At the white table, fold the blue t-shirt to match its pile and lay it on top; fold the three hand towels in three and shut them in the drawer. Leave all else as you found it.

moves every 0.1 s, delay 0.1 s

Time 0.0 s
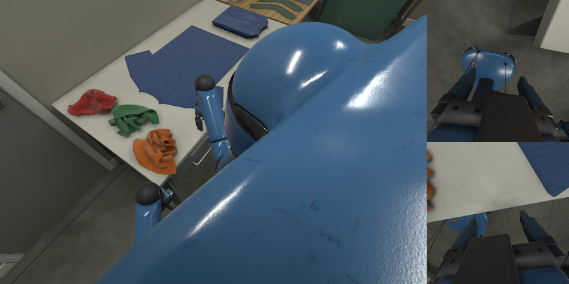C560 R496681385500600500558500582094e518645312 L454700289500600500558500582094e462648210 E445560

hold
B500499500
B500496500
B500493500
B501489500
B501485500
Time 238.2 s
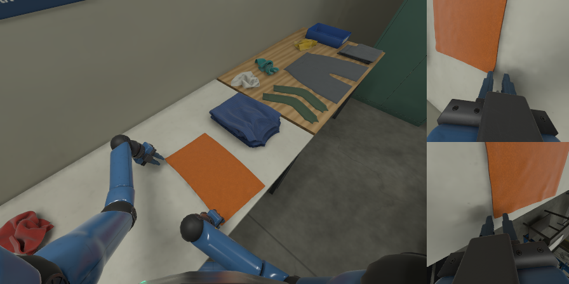C552 R510697306537588529562453562022e557651247 L437697380546587521438548438023e435637292 E500552

R500479500e500480500 L500479500e500480500
R500475500e500479500 L500475499e500479500
R501474500e500479500 L500474499e500480500
R501477500e500480500 L500478500e500480500
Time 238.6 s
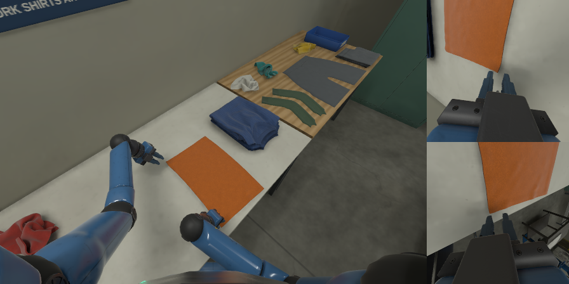C552 R510696306537588529562453562022e556651247 L437696380546587521438548438023e435637292 E500552

R500482500e500480500 L500483500e500480501
R500490500e501483500 L500489500e500482501
hold
hold
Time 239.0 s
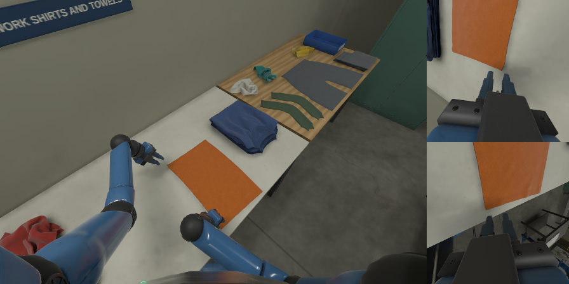C552 R510698306537588529563453562022e557651247 L437698380546587521438548438023e435637293 E500552

hold
hold
hold
B501498502
B504492510
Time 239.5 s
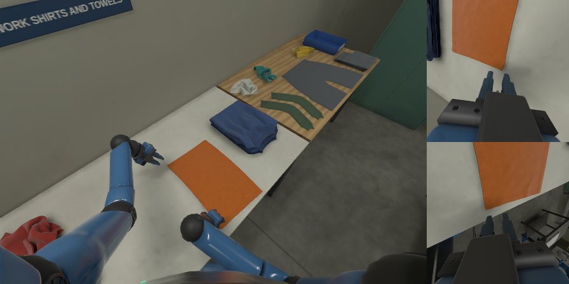C552 R511698306537588529562453562022e557651247 L437698380546587521438548438023e435637293 E500552

B508482521
L502500501 B512473532
B516465541
R503500501 B520458550
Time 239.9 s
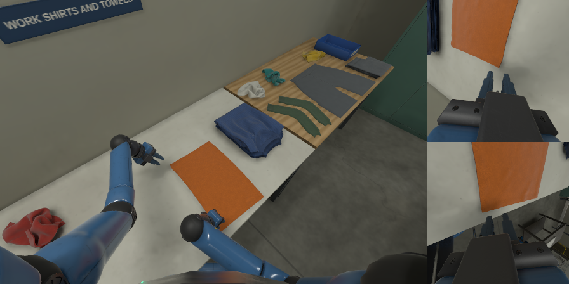C552 R511698306537588530562453562022e558651248 L437698380546586521438548438023e436637293 E500552

B524452558
B527447565
B529443569
B530442572
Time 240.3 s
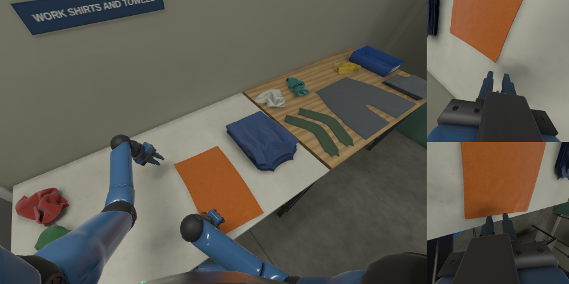C552 R510697306537588530562453562022e557651248 L437698380546586521438548438023e435637293 E500552

B530441573
B530441573
B529442571
B528446567
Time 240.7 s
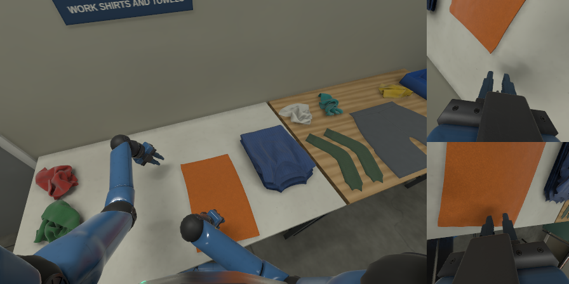C552 R510698306537588529563453562022e556651248 L437697380546587521438548438023e434637293 E500552

B525450561
B522456553
B518463545
B514471536
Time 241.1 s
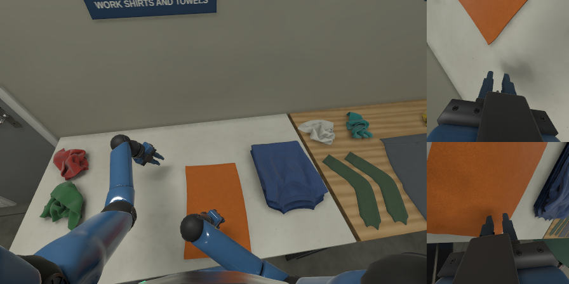C552 R510698306537588529563453562022e556651247 L437698380545587521438547438023e434637292 E500552

B509479526
B505487515
hold
hold
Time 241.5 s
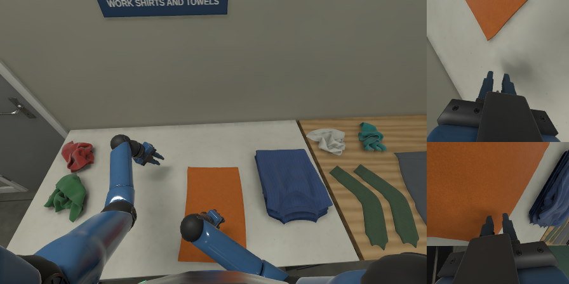C552 R510698306537588529563453562022e556651247 L437698380545587521438547438023e434637292 E500552

hold
hold
hold
hold
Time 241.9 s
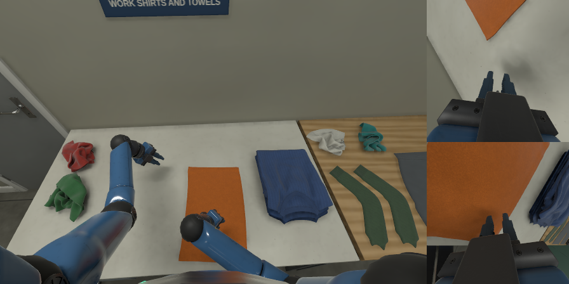C552 R511698306537588529562453562022e557651247 L437698380546587521438548438023e435637293 E500552

E500505
E500525
E500550
E500566
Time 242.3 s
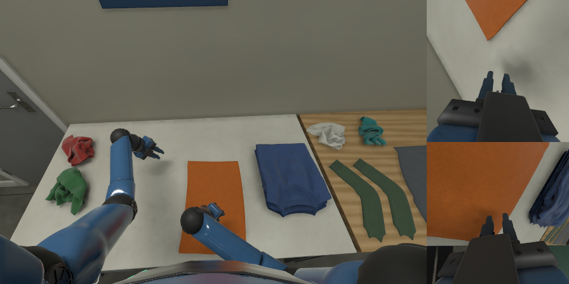C557 R510696308537588529562453562022e556650249 L437696382546587521438548438023e435635294 E500557

E500559
hold
hold
hold
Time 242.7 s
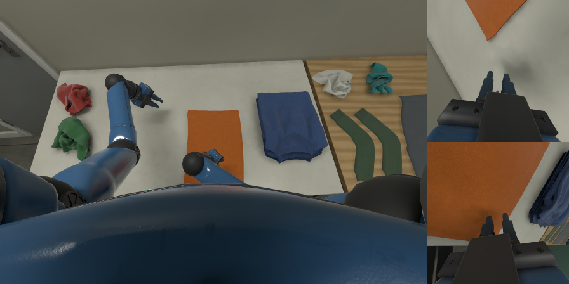C569 R510694312537588529563453562022e556647253 L437694386546587521438548438023e435633298 E500569

hold
hold
hold
hold
R503500500499497501503 L506500490499497501503
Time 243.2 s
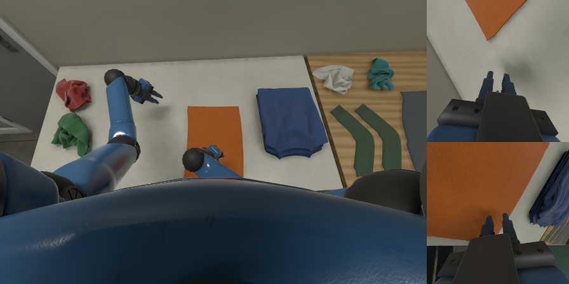C569 R510694312537588529563453562022e557647253 L437694386546587521438548438023e435633298 E500569

R507500500497493502500 L513500478497493502500
R511500499496489503500 L520501465495489504500
R513500498495486503505 L524500457494486505505
R514500497495486503500 L525500454494485505500
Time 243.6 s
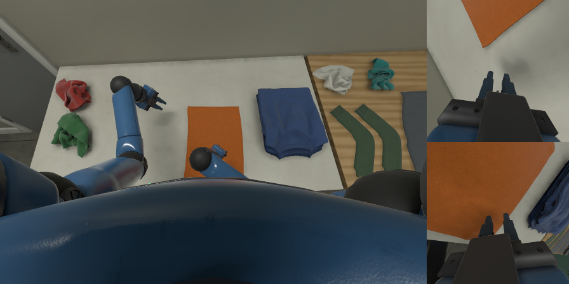C569 R515694312529591529553459574027e563647249 L445694372537590521446540426028e443642282 E500569

R514501497495486503500 L524501455494486505500
R513501497494487503500 L523502456494487504500
R511501496494487503503 L522502458494487504503
R510500495495488503500 L520502460494488504500
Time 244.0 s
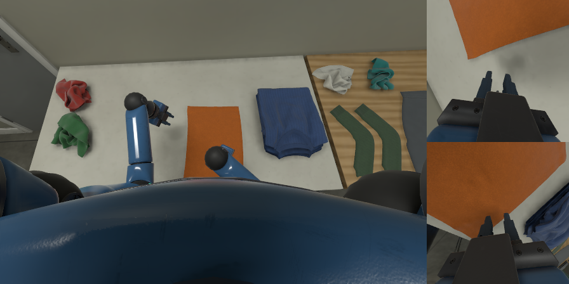C569 R520694310519595526539469587030e569646243 L455694353526594520461530413031e449647262 E500569

R511501494495489503500 L519501460495488504500
R511501493495489502500 L518501461495489504500
R510500492496490502500 L518501462495490504500
R509501492496491502500 L517501464495491503500
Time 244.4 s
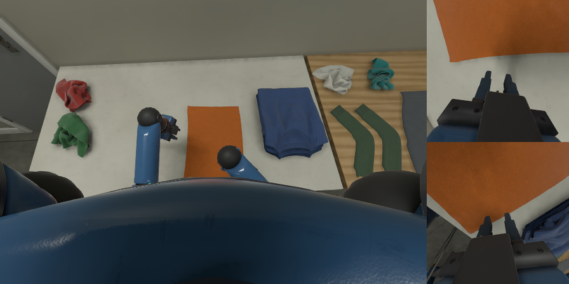C569 R525695307511597521525477594030e572645237 L463695336516597517475521405031e450647247 E500569

R508501492495491502504 L515501465495491503504
R508501491495492502500 L513501466496492503500
R507501491496493502505 L512501467496493503505
R506501490496493502500 L512502468496493503500
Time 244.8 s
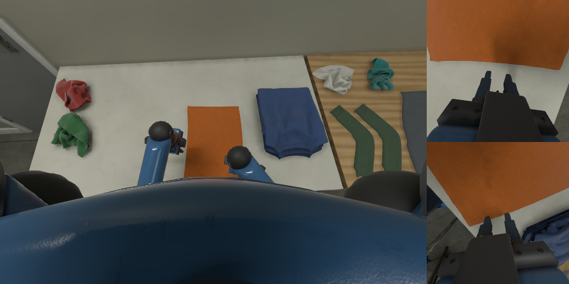C569 R528695304506599515513484598035e574643232 L469695321509599513487514402034e446646236 E500569

R506501490496494502500 L511502469496494503503
R505501489496495501500 L509501470496495502500
R504502489497496501503 L508501472497495502500
R504502489497497501500 L507502473497496502500
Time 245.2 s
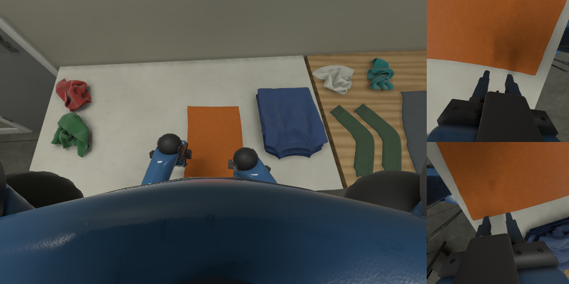C569 R530696299502599510505490599038e575642228 L473696307504600508495508400037e440644229 E500569

R504502488496497501500 L506502473497497502500
R503502488496497501500 L504502474497498502500
R502502488497498501500 L503502474497499502503
R501506487497499501500 L502506476498499501500
